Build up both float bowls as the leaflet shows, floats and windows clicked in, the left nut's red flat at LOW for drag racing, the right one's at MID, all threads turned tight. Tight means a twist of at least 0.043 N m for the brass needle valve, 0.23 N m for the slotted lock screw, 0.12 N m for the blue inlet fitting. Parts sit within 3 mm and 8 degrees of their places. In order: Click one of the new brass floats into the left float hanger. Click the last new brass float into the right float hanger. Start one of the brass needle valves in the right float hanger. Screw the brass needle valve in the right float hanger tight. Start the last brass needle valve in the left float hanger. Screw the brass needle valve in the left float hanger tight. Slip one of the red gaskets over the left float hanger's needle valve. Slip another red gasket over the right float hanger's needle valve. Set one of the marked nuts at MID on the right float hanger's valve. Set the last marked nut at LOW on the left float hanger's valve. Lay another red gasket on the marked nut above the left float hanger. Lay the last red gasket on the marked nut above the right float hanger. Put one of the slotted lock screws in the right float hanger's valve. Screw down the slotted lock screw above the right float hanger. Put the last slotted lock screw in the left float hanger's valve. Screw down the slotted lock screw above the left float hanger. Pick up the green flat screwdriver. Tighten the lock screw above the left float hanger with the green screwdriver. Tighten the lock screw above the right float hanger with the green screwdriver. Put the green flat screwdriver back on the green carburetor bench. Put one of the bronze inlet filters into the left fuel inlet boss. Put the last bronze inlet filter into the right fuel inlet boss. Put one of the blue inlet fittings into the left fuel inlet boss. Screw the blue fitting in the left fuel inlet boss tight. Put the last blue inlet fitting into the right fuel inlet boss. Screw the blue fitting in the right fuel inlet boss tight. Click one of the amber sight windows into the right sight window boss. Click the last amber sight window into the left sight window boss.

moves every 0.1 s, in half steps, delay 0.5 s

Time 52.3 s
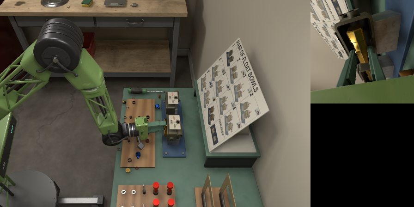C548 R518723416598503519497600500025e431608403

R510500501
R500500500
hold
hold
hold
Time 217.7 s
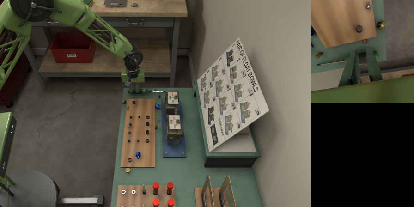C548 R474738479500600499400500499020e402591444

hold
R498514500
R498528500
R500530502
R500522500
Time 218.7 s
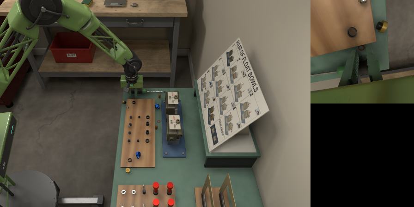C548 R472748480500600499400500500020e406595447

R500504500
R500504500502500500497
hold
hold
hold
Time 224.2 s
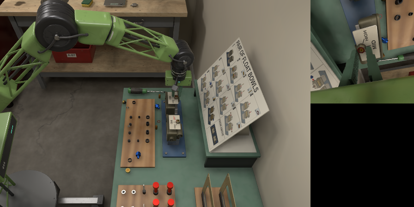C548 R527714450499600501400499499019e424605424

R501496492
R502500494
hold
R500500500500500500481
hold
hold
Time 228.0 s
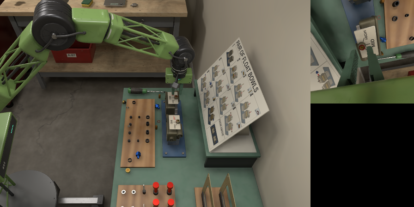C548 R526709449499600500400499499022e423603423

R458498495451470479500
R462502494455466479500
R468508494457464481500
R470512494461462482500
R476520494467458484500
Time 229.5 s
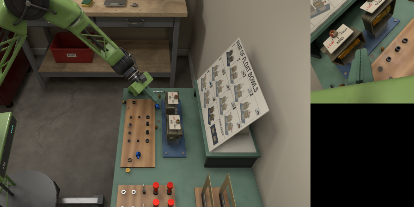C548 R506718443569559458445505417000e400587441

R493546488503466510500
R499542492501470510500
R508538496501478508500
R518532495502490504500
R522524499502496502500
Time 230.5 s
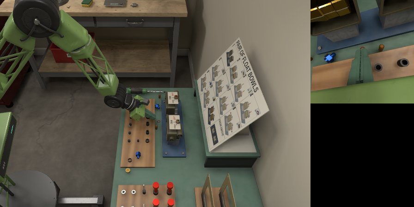C548 R505741438574567500500500400000e412593426

R512508501
R518514501
R516516501
R514510501
R514508501
R510510499
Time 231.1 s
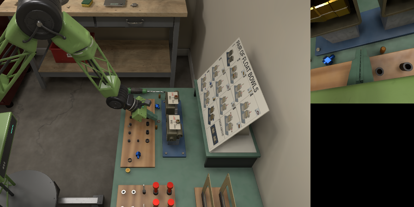C548 R507742438574567500500500400000e414594425

R504508500
R502504500
R500504500
hold
R500502500
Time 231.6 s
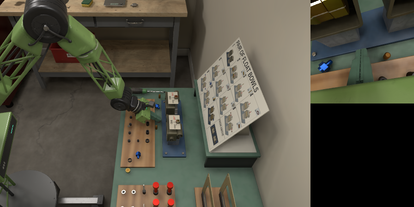C548 R511745439574567500500500400000e418598426

hold
R500502500
hold
hold
R500504500
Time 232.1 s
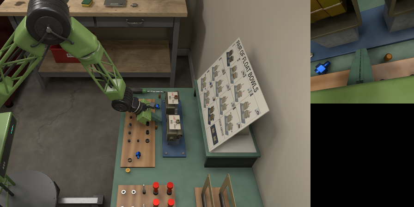C548 R512747439574567500500500400000e419599426

R500506500500500502500
R494506502499500510500
R488508503499500516500
R488506503501500512500
hold
R500502500
R500498500
R500496500
R498494500
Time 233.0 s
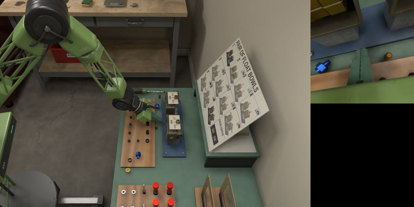C548 R511747439570571500500500400000e418598426

R490484501
R480474501500500500520
R478470499
R482478499
R490488501
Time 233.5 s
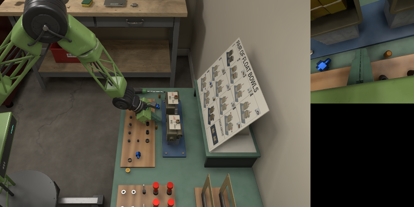C548 R510747439569573500500500400000e417597425

hold
hold
hold
hold
R502500498508516499500
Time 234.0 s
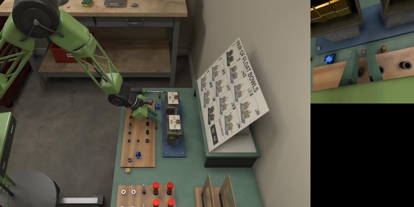C548 R506741439569573500500500400020e412592425

R502500498516534501500
R502500500522544501500
R500500498526550500500
R500502498530556500500
R502502498532560498500
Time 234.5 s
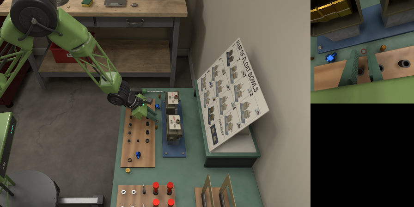C548 R505741439569573500499501400020e411592425

R502502498532562498500
R502500498532562498500
R500500498534562498500
R500502498534562498500
R500502498534562498500
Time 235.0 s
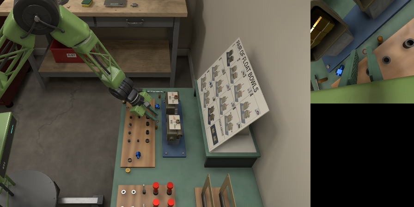C548 R506741439565575486454525415020e411593429

R502502500534560498500
R500502500534560498500
R500502500534562498500
R500502500534562500500
R502502500536560500500
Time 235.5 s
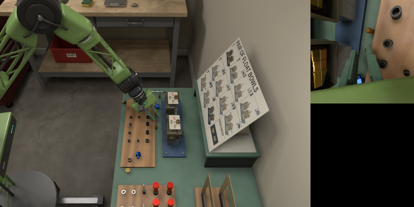C548 R506741438555580475418546468020e411594433

R500502500536560500500
R500502502534560500500
R500502502534560502500
R500502502534560502500
R500502500534560502500
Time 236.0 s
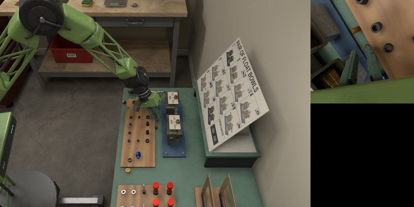C548 R506742438541588475419547535020e413595432

R502502504534558504500
R502500502528548504500
R500500502522536503500
R500500502518532503500
R500500500516530503500
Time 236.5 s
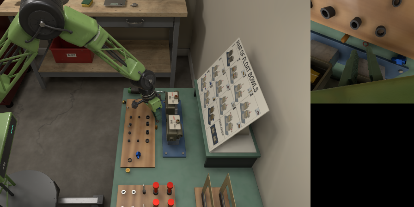C548 R506742438528595485456527586020e415596427

R500500500510518501500
R500500500
hold
hold
R504514500
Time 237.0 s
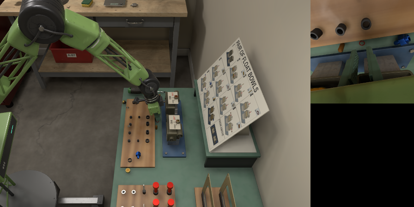C548 R507742439521598497495504600020e416596422

R506530500
R508532499
R504520500
R502512500
R502508500
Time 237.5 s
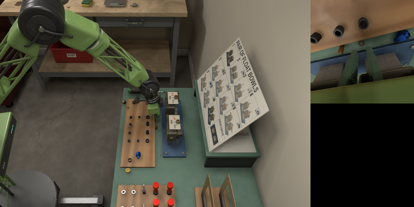C548 R507743439521598499500501600020e417596421

R500504500502500500500
R500504500
R500504500
R500506500
R500506500500500500496
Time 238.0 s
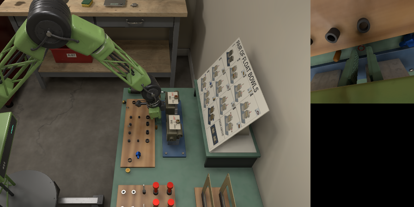C548 R508749439521598499500501600020e420600422

hold
hold
hold
R500504502500500500497
hold
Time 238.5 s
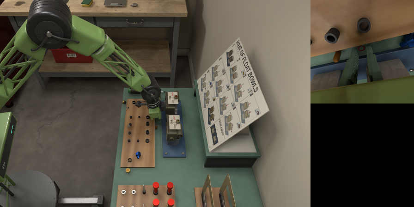C548 R508749439521598500500500600020e421600422

hold
hold
hold
hold
R488480499
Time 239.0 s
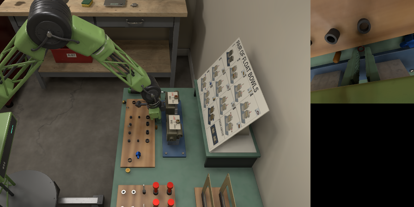C548 R508749439521598500500500600014e421600422

R478452495
R483416481
R494400466498500500500
R501390458498498500500
R511390457
R533402448
R552418443
R574446441
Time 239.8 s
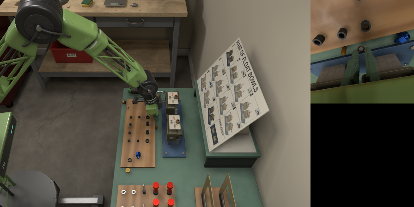C548 R505739437521598500500500600014e414593420

R587472444500502500500
R581498453
R562510466500500500500
R535524482
R514532493
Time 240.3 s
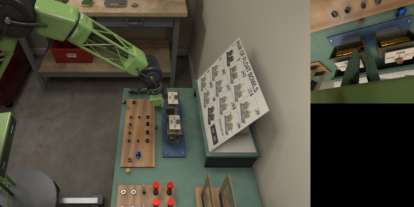C548 R511711424521598499499501600014e404583409

R504522500
hold
hold
R498500500500500498500
R498500500
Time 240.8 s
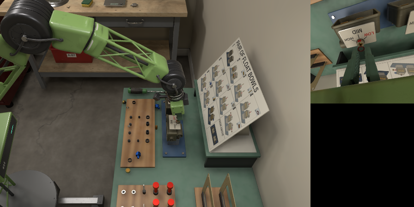C548 R529710413520598500500500600014e416592404

hold
hold
R500502500
R500506500
R500508500
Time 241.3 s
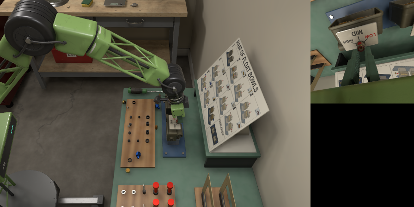C548 R530713413521598500500501600014e417593404

R500506500
hold
hold
R498504500500500500505
hold
hold
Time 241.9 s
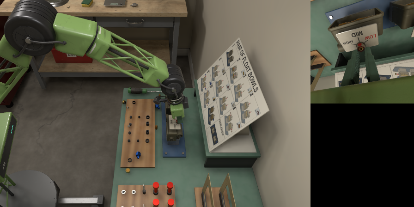C548 R530714413522598500500501600014e417593404

hold
hold
R500498500
hold
hold
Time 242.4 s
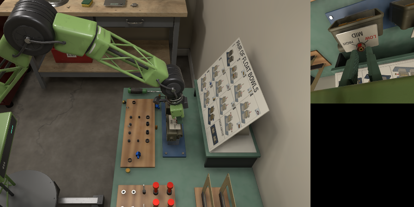C548 R530714413522598500500501600019e417593404

R492480501500498500500
R478464501500494500500
R442478508496478504500
R413510514493462508500
R399524516493456510500
R393526515493454510500
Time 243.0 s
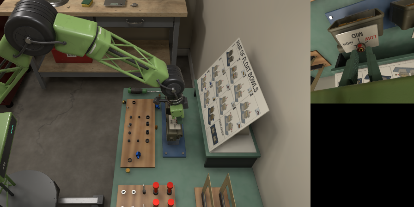C548 R529714413522598500499501600019e417593404

R393528515493454510500
R393528517495454510500
R397532519495452510500
R401538522495450512500
R412550530497450512500
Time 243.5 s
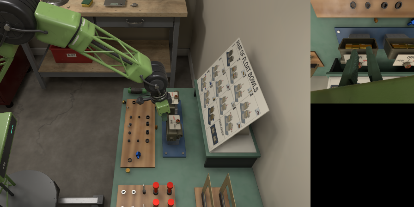C548 R509713416516599500470504595019e406584405

R426562533497452512500
R446564531497460510500
R465560524499474508500
R485548511500486506500
R496534504
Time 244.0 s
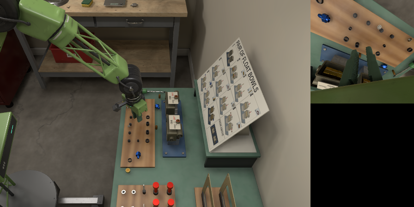C548 R483721420508600500434505575019e396577408

R500518500
hold
hold
R498516500
R498530502
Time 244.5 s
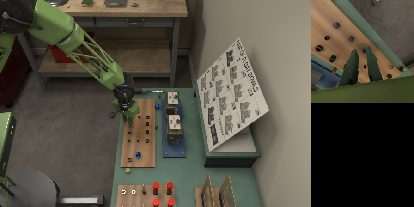C548 R470738427500600500413500550019e401581414

R500534502
R500526500
R500514500
R500504500
hold
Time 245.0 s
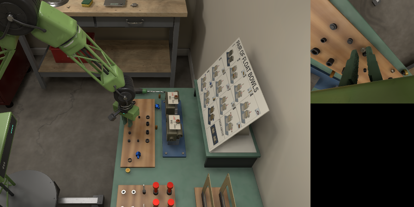C548 R469742427500600500413500550019e404583414

R500500500500500500489
hold
hold
hold
hold
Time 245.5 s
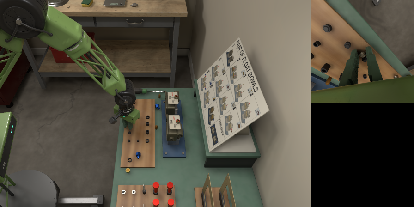C548 R469746428500600500413500550019e407586415

R500500500500500498494
hold
R500500500500500500500
hold
hold
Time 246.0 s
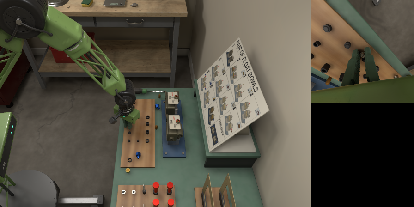C548 R469746428500600500413500550013e407586415

R502474498500498500500
R508448497500492500500
R529432490500472500500
R555434484500450500500
R567436480500438500500
